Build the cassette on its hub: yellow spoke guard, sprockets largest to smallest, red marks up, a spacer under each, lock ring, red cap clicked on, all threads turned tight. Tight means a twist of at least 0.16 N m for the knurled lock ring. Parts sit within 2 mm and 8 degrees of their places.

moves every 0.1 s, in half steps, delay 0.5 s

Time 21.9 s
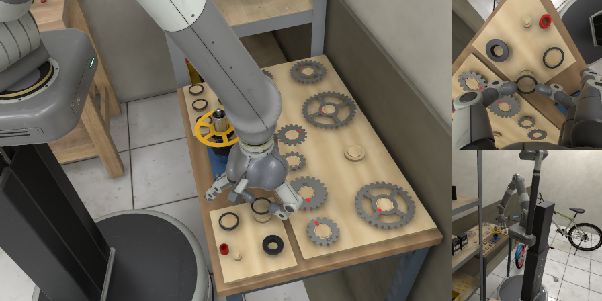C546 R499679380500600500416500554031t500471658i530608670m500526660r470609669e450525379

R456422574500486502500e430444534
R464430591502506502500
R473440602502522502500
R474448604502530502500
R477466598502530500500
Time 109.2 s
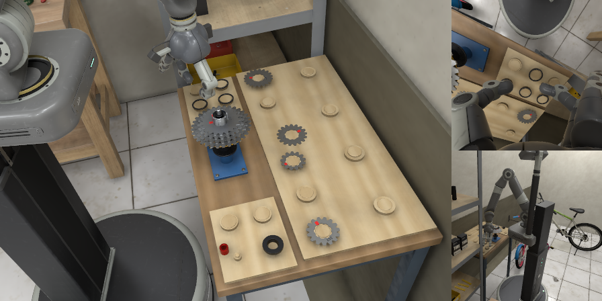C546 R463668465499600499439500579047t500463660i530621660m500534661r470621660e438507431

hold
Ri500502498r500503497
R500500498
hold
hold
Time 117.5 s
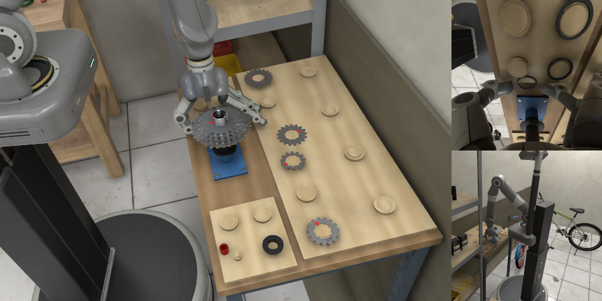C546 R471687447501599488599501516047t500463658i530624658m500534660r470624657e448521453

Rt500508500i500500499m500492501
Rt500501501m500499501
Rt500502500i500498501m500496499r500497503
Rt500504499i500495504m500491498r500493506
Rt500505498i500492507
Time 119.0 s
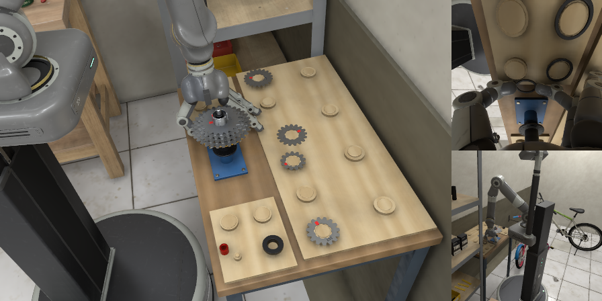C546 R472688447503599490599499516033t500470658i530619662m500526659r470611668e449523453

R498470502i500492505
R500464504t500505498i500493504m500493497
R500470504t500503499i500494503m500495498r500499500
R500480502502500502500i500497502m500496498r500501499
R500484500506500503500i500499500r500505497
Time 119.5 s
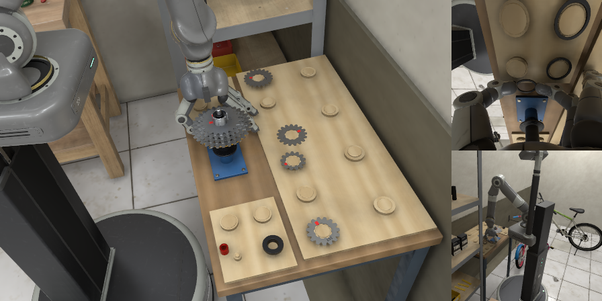C546 R471686447502599489599500516033t500470658i530612668m500526660r470601674e448521453

R500486498510500501500i500502499r500507496
R500490496512500501500i500503498r500507496
R500492498510500501500m500495498r500504498
R502494498508500501500i500499500m500494498r500499500
R500496500506500501500i500497501m500495498r500497502
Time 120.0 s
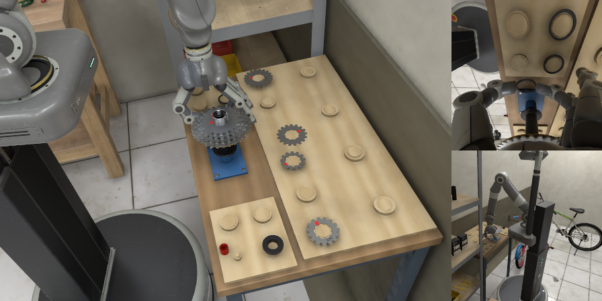C546 R471678448501599490599501516033t500470658i530603673m500526660r470598675e443515449

R500498500504500500500i500499500m500496498r500499501
Ri500502499r500502499
Ri500504498r500503498
hold
R500494500498502502500
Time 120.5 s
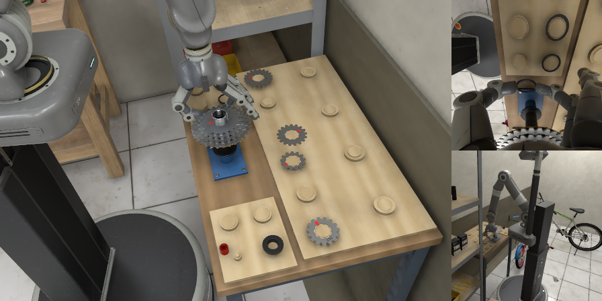C546 R471676447500600499599500517033t500470658i530604672m500526660r470604672e444512438

R500484500494502501500
R497464506490504503500
R497442510488510503500
R502420500488518501500m500495498r500501500
R510406479486526500500i500499500r500499501
R519406452486532500500t500504499i500496502m500494498r500496502
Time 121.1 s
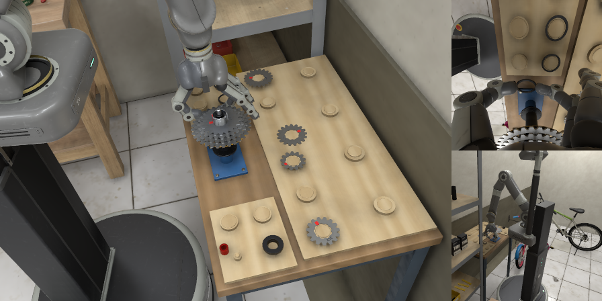C546 R471675447500600499599501516033t500470658i530606671m500526659r470606671e444512436

R528420427486532498500t500504498i500494504m500493497r500495503
R534444415486530498500t500505498i500493504m500492497r500494503
R531472417486528500500i500493503m500491497r500493503
R525502434484522500500
R516530462484512500500i500497501r500495502
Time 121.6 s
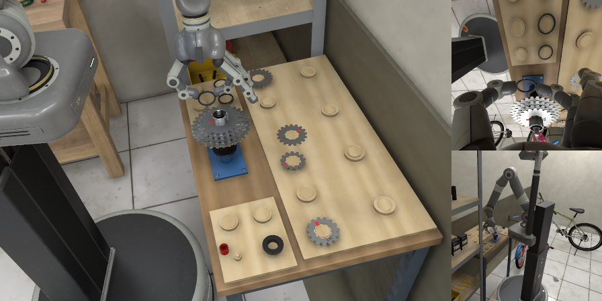C546 R472657446498599489600502502033t500470658i530606671m500526659r470607670e427503438

R508538485486504500500
R503530494488500501500
R500516500490500501500i500499501m500493497
R500506500t500503499i500501500m500495498r500501500
Ri500505498m500496498r500505498
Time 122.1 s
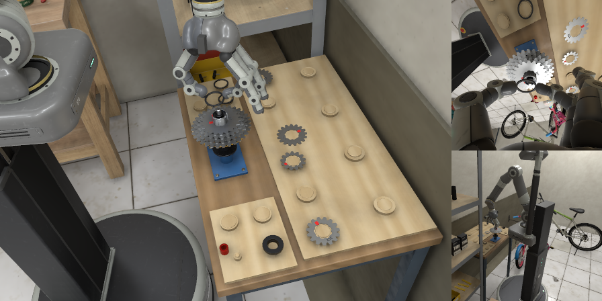C546 R479645426494597478597500475033t500470658i530596675m500526660r470597675e423500433

Ri500508496r500508496
Ri500508496r500508496
Ri500507496r500507496
hold
hold
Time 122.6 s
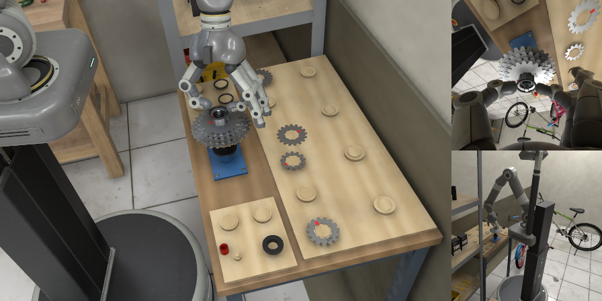C546 R480652424493595469596499473033t500470658i530596676m500526660r470595676e430504439

hold
R500504500500500502500
R500506500
R500508500
R500508500
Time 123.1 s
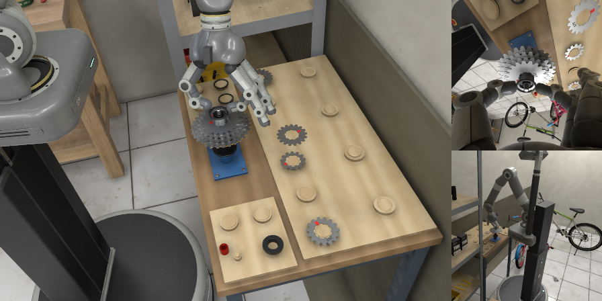C546 R480652424493595469596498473033t500470658i530606671m500526660r470606671e430504439

R500508500
R500510500
R500510500
R498508500
R498508500
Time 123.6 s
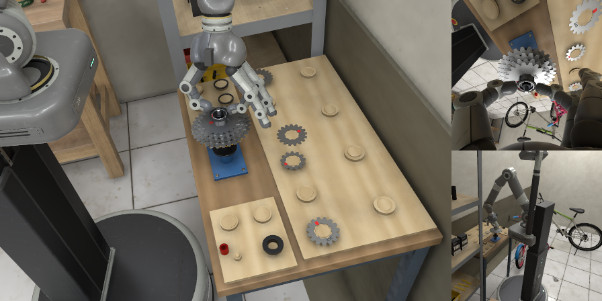C546 R480653424492595469596499473033t500470658i530606670m500526660r470606670e431505440

R500508500
R500510500
hold
R500502498
R500502498m500494498
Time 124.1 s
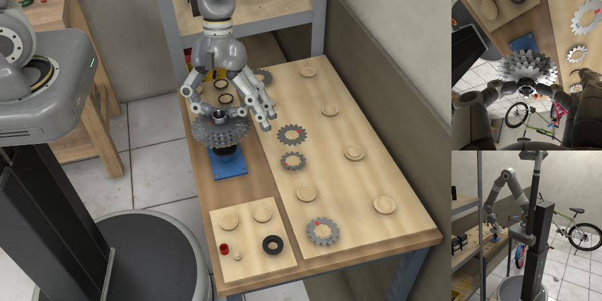C546 R480655424492595469596499473033t500470658i530606670m500527660r470606670e433506441

Ri500498501r500498501
Rt500503499i500496503m500493497r500496503
Rt500502500i500498501m500496499r500498501
Rt500500501i500501499m500499500r500501499
Rt500498500m500502500
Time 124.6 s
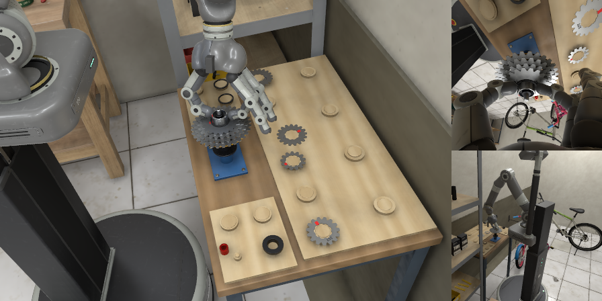C546 R480657424492595469596499473033t500470658i530606670m500527660r470606670e434507441

Rt500497500m500503500
Rt500495501m500505500
R500500500t500493500i500506497m500506500r500506497
Rt500493500i500511493m500506500r500512492
Rt500493500i500512492r500514490
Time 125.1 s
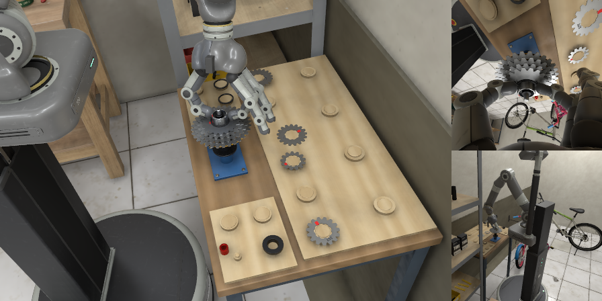C546 R480657424492595469596499473033t500470658i530604671m500527660r470604671e434507441

Rt500495501i500512491m500502500r500512491
Rt500496501i500509493r500508494
Ri500506495r500505496
R498500500t500499501i500503497
R498496500508500497500i500502498r500502499
